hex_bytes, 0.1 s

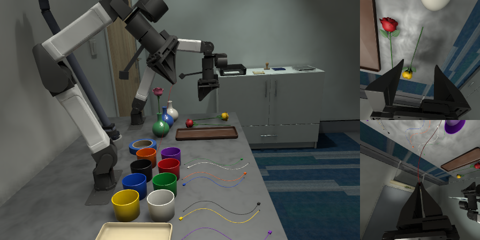R -31 137 777, 63 76 16, -57 31 76, 5. L 79 330 1331, -2 100 -2, 2 2 100, 75. Camera 454, -2 32 95, 100 7 0

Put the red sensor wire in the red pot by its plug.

80A8427DA800800800FFF800800800800800800000
